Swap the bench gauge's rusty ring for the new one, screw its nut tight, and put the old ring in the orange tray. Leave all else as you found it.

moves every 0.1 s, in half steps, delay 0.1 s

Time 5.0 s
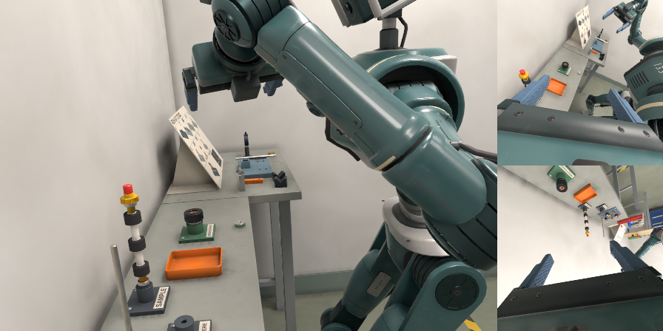C515 R495520522454549426587510452105e561544602 L492514402483547587597492524110e553541338

R468522490500516490500
R459530488501522484483
R451536486499526482500
R449538485499530480488
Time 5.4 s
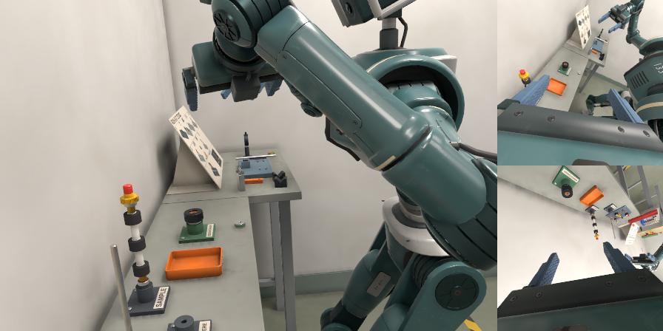C515 R487526520449555433580501440080e556543600 L492514402483547587597492524110e553541338

R451540486501530480500
R453540486501528480500
R455542486501530480500
R459542486501530480500
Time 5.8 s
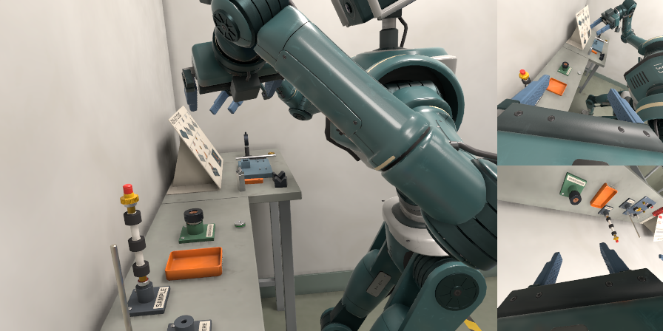C515 R476535516445564446564490424072e544545596 L492514402483547587597492524110e553541338

R461540486501528480500
R463540486501528480500
R467540486501530480500
R469540486501530480500
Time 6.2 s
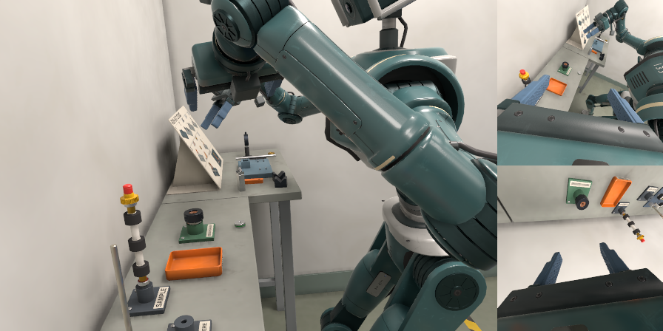C515 R468544512445573459543483412072e533546589 L492514402483547587597492524110e553541338

R471540485501528480500
R473540485501528480500
R475540483501530480500
R479538483501528480500
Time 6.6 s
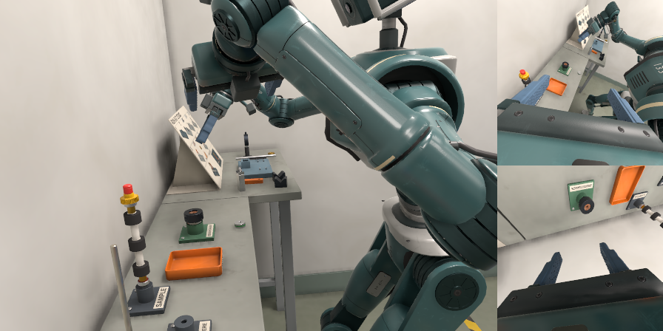C515 R460555508450583473516478404072e522548579 L492514402483547587597492524110e553541338

R481538481501528480500
R483536479499530480500
R485536479499530480500
R487534477501528478500
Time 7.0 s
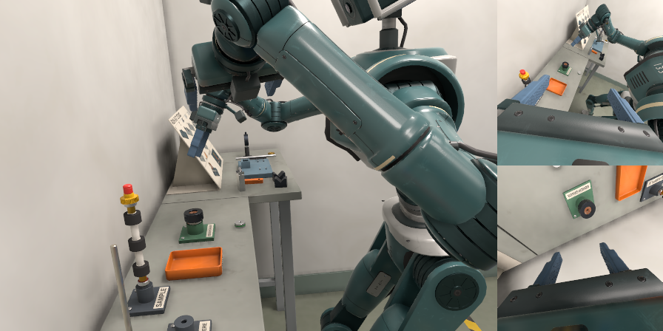C515 R457562504458589483493478403072e517549572 L492514402483547587597492524110e553541338

R487534475501528478500
R489534473501528480500
R493532472501528480500e476498457
R493528470501528480500e476484461
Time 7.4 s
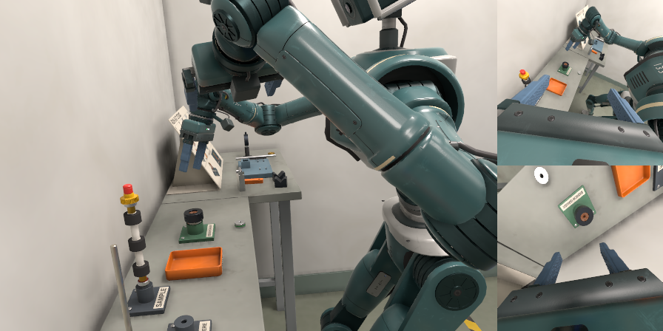C515 R454570498472596493466483408072e509549560 L492514402483547587597492524110e553541338

R496526468501528480500e476476463
R496528468501528478500e478478461
R498526466501528478500e478478457
R498524462501528480500e480478455
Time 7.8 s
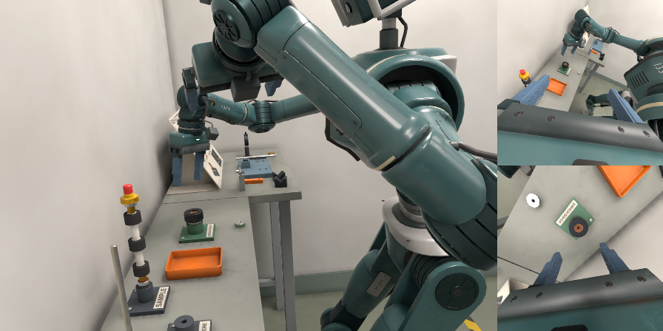C515 R453576492485599498446490416072e505545553 L492514402483547587597492524110e553541338

R498522464499526482500e484488455
R497518470499522484500
R499514478501516488500
R501508484500510492500
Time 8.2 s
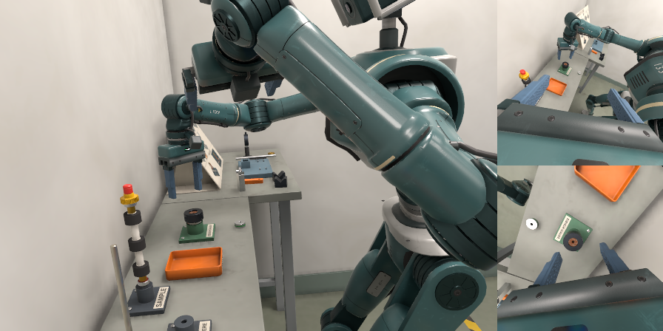C515 R453580485498600500431498428072e502543543 L492514402483547587597492524110e553541338

R500504492500506496500
hold
hold
hold
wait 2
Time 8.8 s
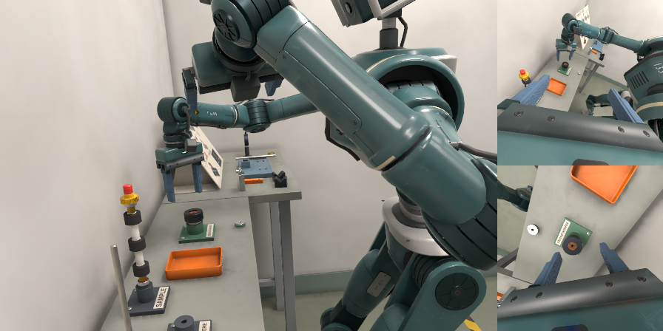C515 R453581483500600500428500431072e501543540 L492514402483547587597492524110e553541338

hold
R502504502500506500500
R502508506500512500500
R503514512500522500500
R507520516500530500500
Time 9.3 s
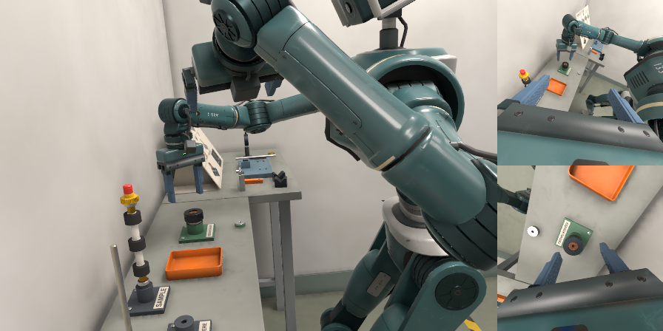C515 R454583484500600500422500438072e502544541 L492514402483547587597492524110e553541338

R509524518500534500500
R509526516500536500497
R507528512500538498500
R504530508500538498497
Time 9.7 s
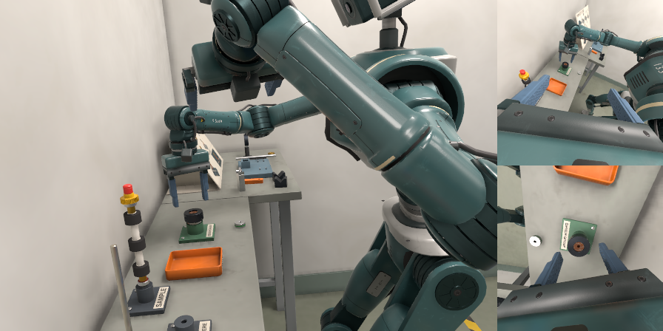C515 R455589488500600500408500462069e504549545 L492514402483547587597492524110e553541338

R502532504500536500500
R500532500500536500500
R500530500502534500500
R500526500502530500500
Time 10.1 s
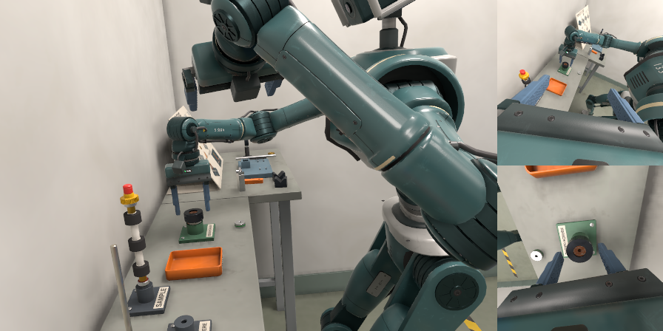C515 R455595488500600500401500486066e505552545 L492514402483547587597492524110e553541338

R502520500500524500500
R500512500498516500497
R500506500
hold
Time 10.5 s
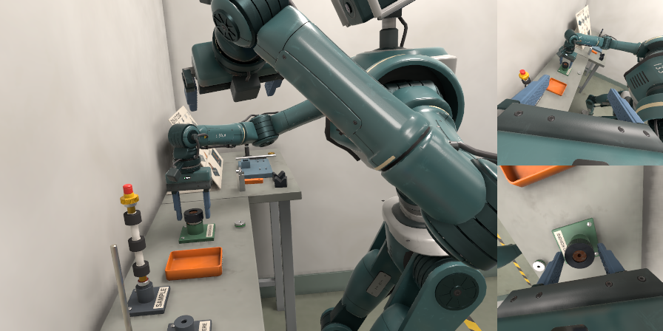C515 R456599488500600500400500502063e506555545 L492514402483547587597492524110e553541338

hold
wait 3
R500500500500500500460
R500500500500500500460
R500500500500500500460
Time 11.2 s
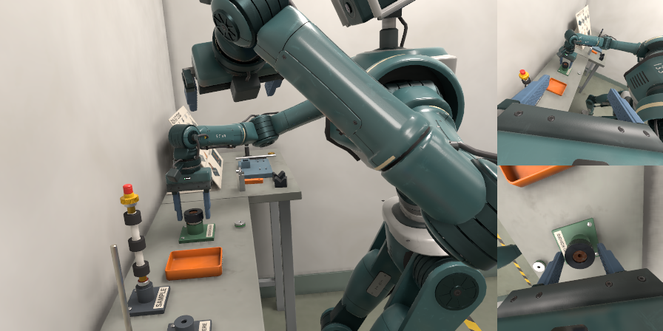C515 R456599488500600500400500501059e506555545 L492514402483547587597492524110e553541338

R500500500500500500460
R500500500500500498490
R500500500500500498490
R500500500500500500490
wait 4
R500500500500482500500
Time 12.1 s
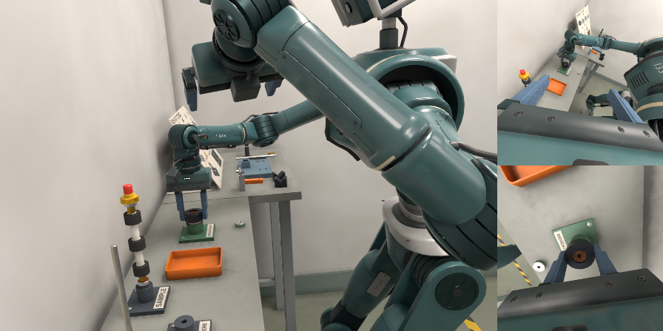C515 R456599488500600500400500501049e506555545 L492514402483547587597492524110e553541338

R500500500500460500500
R500500500500432500500
R500500500500410502500
R502500500500398502500
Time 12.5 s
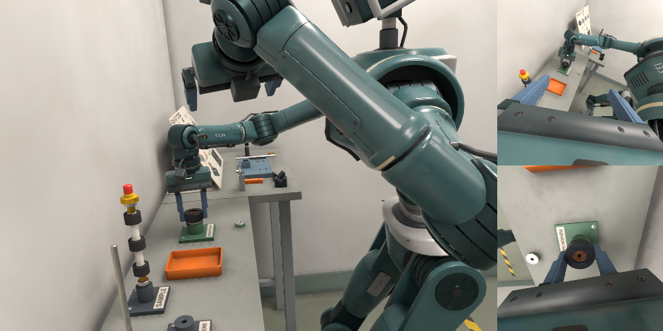C515 R455599488500600500407500463049e505553546 L492514402483547587597491524110e553541338

R502500500498398502500
R502500500498398502500
R504500500498398504500
R504500500498398504500
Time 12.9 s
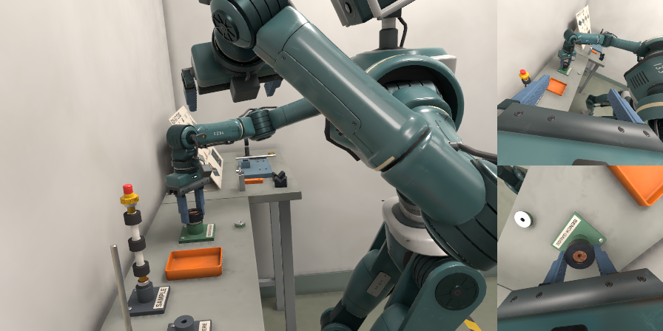C515 R455599488501600501451501413049e504550546 L492514402483547587597491524110e553541338

R504500500496398502500
R504500500496396500500
R506500502498396500500
R506500502498398500500
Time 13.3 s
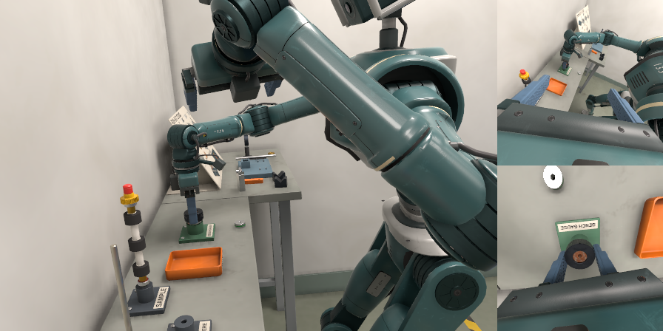C515 R455599488499600501528501404049e504547547 L492514402483547587597491524110e553541338

R504500502498398500500
R504500504498398500500
R504500504498398500500
R504500504500398500500
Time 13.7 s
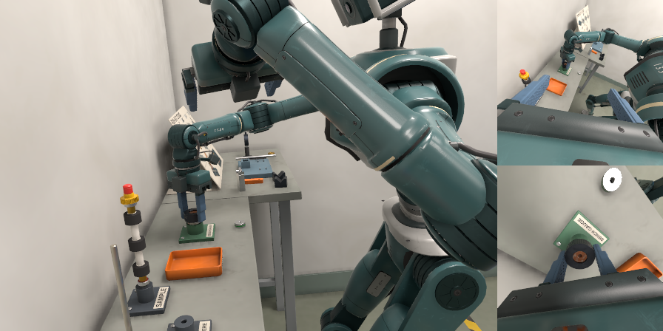C515 R455599488499600500588501452049e503545548 L492514402483547587597491524110e553541338

R504500504500398500500e500498502
R502500504500398500500
R502500504500398502500
R500500504500398502500
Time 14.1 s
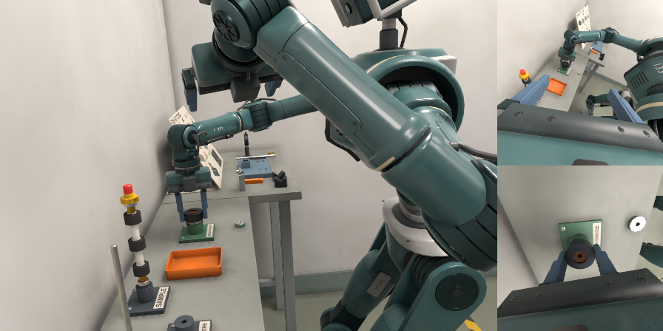C515 R456599488500600500596500528049e503543548 L492514402483547587597491524110e553541338

R500500504500398502500
R500500504498400504500
R500500504498398504500
R498500502498398504500
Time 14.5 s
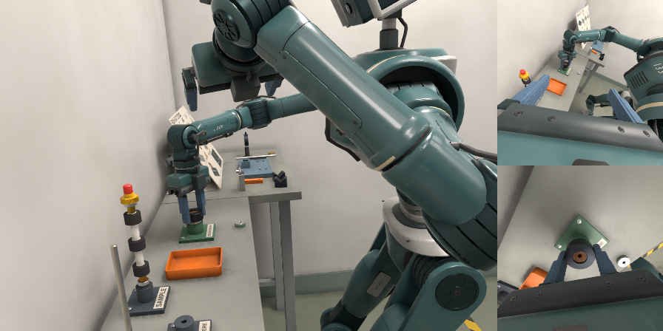C515 R456599488501600501548499588049e503541548 L492514402483547587597492524110e553541338

R498500502496402502500
R498500500496414502500
R498500500496430502500
R498500500496460502500
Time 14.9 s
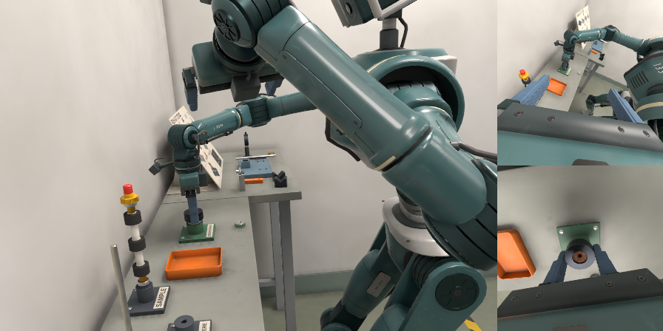C515 R456599489500600501471499596049e502540548 L492514402483547587597492524110e553541338

R498500500498488500500
hold
hold
R498500500498500500510
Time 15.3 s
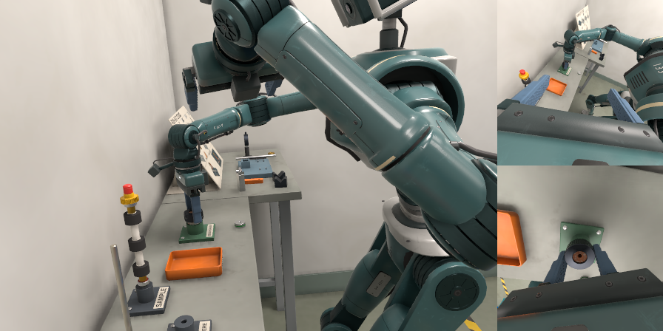C515 R456599489500600501460499591049e502539548 L492514402483547587597492524110e553541338

hold
R500500500
hold
R502500500500518498500
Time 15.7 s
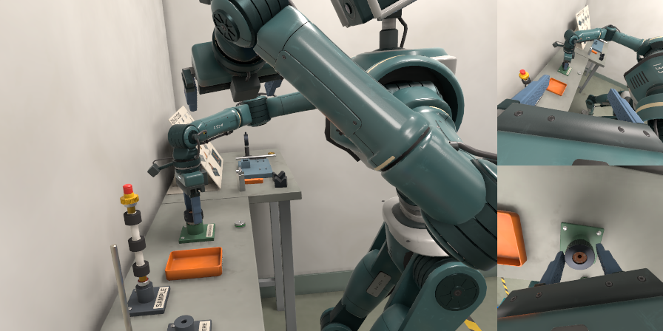C515 R456598489500600500459499591059e502540548 L492514402483547587597492524110e553541338

R500500500500546498500
R500500498500572500500
R500500500500592498500
R500500500500602498500
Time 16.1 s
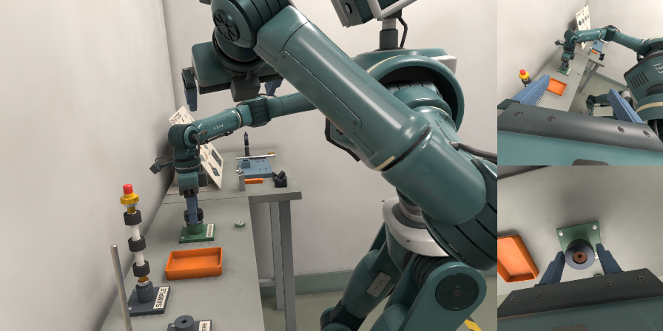C515 R456598488500600500510500600059e503540548 L492514402483547587597492524110e553541338

R500500500502606498500
R500500500502606498500
R500500500500606498500
R500500500500606498500e504516500
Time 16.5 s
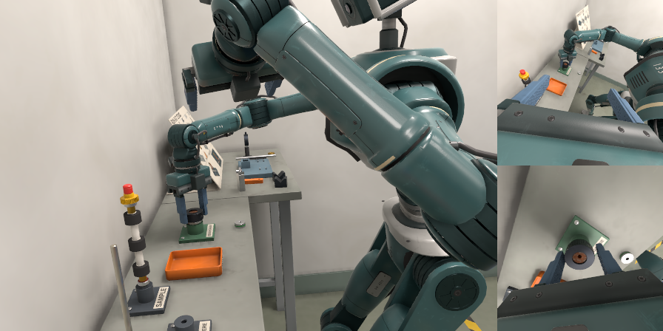C515 R456598488500600500573500569059e503541548 L492514402483547587597492524110e553541338

R500500502502606498500
R500500500502606498500
R500500500502606498500
R500500500500606498500
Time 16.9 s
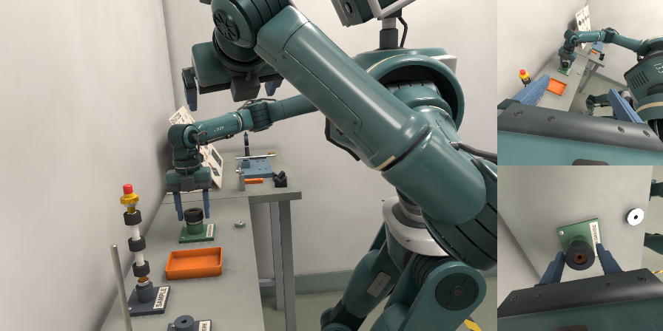C515 R456598489500600500600500494059e503544548 L492514402483547587597492524110e553541338

R500500500500606498500
R500500500502606498500
R500500500502606498500
R500500500502606498500
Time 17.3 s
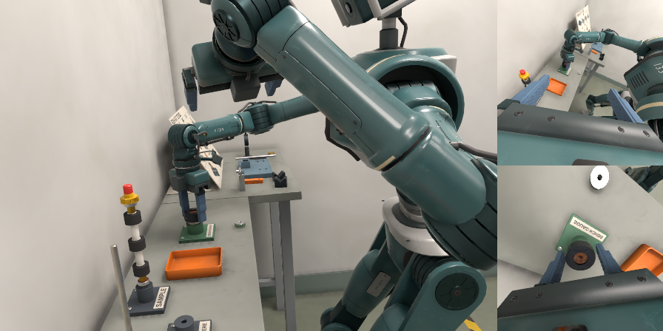C515 R456598488500600500563500423059e504546548 L492514402483547587597491524110e553541338

R498500500502606498500
R498500500500606498500
R500500500500604498500
R500500500502606498500e504518494
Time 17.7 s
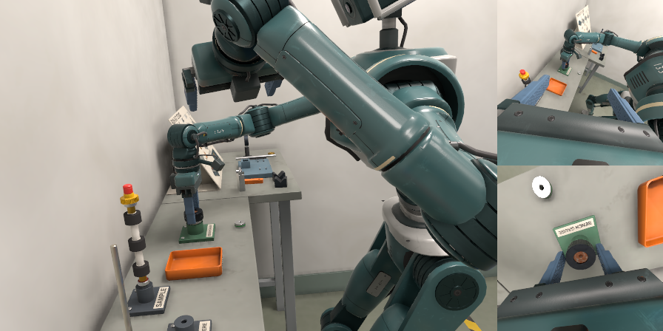C515 R455598489500600500487500401059e504548547 L492514402483547587597491524110e553541338

R500500500502606498500
R500500500502606498500
R500500500502606498500
R500502500502598498500
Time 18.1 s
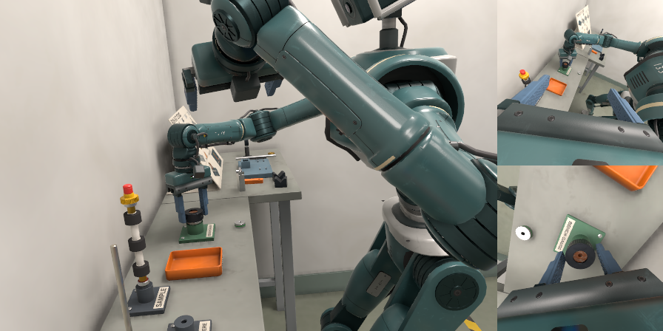C515 R456598488500600500419500441059e505551546 L492514402483547587597492524110e553541338

R500500502500584500500
R500500500500558500500
R500500500500526500500
R500500500
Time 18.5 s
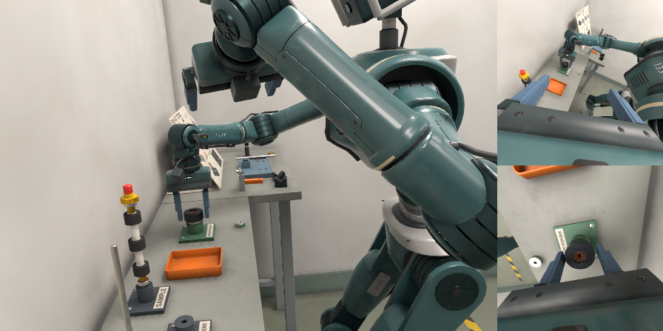C515 R456598488500600500400500492059e506554545 L492514402483547587597492524110e553541338

hold
R500500500500500500460
R500500500500500500460
R500500500500500500460
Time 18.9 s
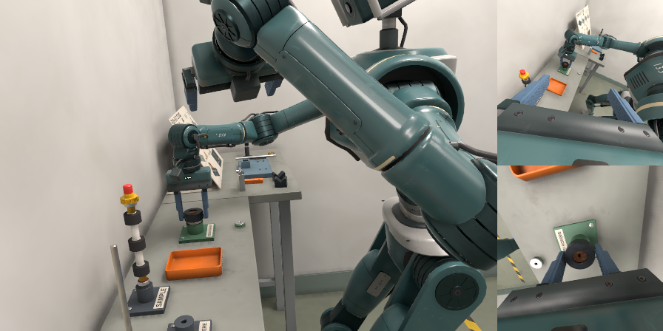C515 R456598488499600500400499492049e506554545 L492514402483547587597492524110e553541338

R500500500500498500490
R500500500500482500490
R500500500500454500490
R500500500500426500500
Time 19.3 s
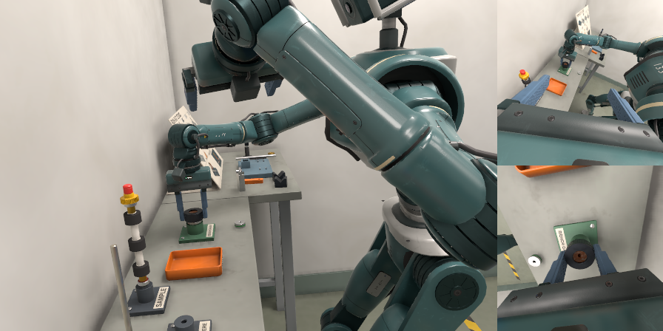C515 R456598488500600500402500482049e506554545 L492514402483547587597492524110e553541338

R500500500500406502500
R502500500500396502500
R502500500498394502500
R502500500498392502500
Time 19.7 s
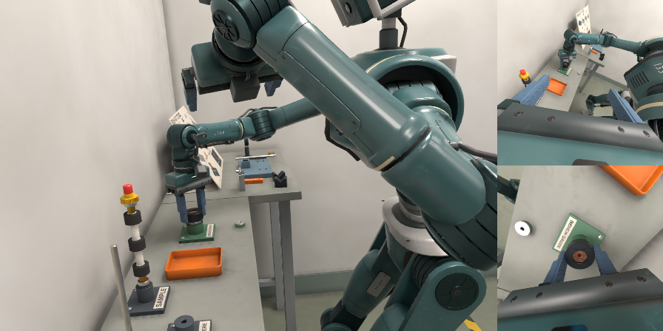C515 R455598488500600501439501421049e505551546 L492514402483547587597491524110e553541338

R504500500498390504500
R504500500496392504500
R504500500496392502500
R504500502496392500500
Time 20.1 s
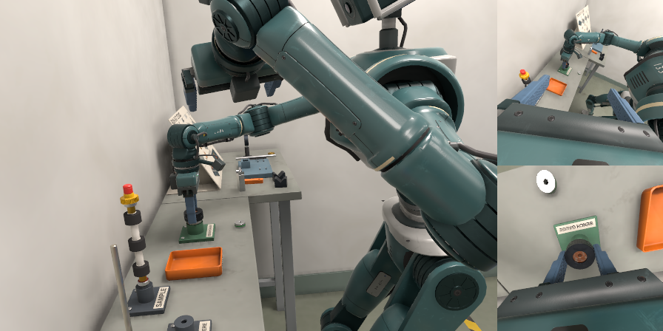C515 R455598488499600501517501402049e504547547 L492514402483547587597491524110e553541338

R504500502498394500500
R504500502498392500500
R504500504498392500500
R504500504498392500500
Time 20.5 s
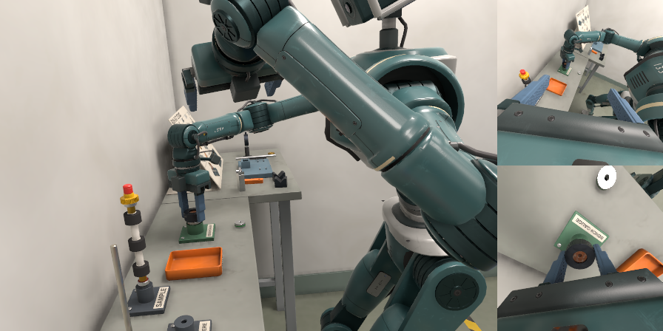C515 R455598488499600500584501446049e503545547 L492514402483547587597491524110e553541338

R504500504498392500500
R502500504500392500500
R502500504500394502500
R502500504500392502500
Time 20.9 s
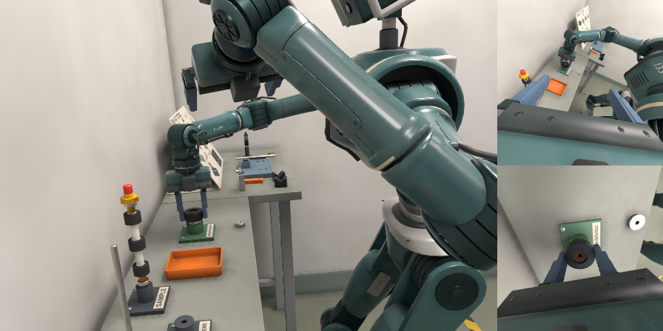C515 R456598488500600500597500526049e503543548 L492514402483547587597491524110e553541338

R500500504500392502500
R500500504498392504500
R500500504498392504500
R500500502498392504500
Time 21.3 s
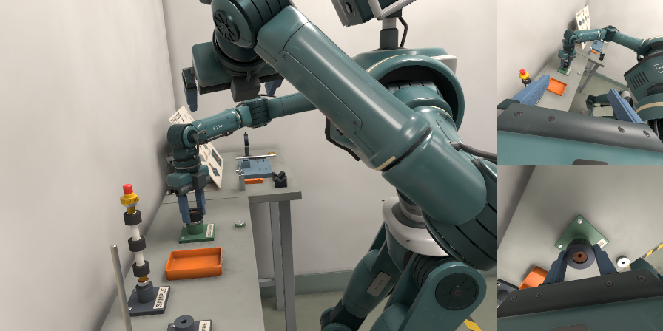C515 R456598488501600500546499589049e502541548 L492514402483547587597492524110e553541338

R500500502498392504500
R498500500496400502500
R500500500496416502500
R500500500496442502500
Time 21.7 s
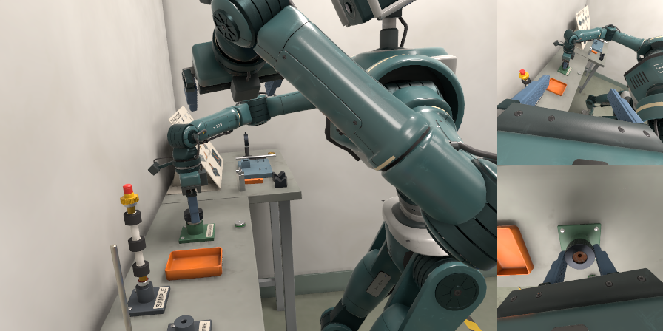C515 R456598489500600502471499596049e502539548 L492514402483547587597492524110e553541338

R500500500496474500500
hold
hold
R500500498498500500510
hold
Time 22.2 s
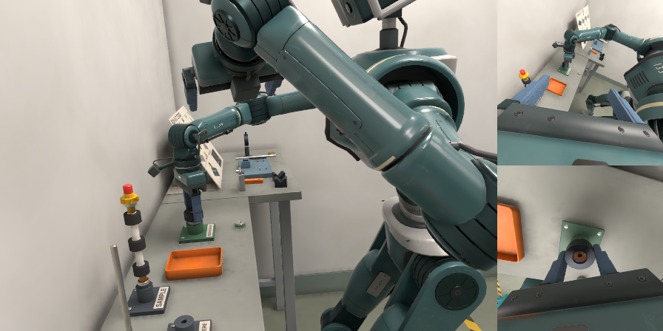C515 R456598489500600501453499588049e502538548 L492514402483547587597492524110e553541338

hold
R500500500
R500500500498506498500
R500500500500532498500e502510500
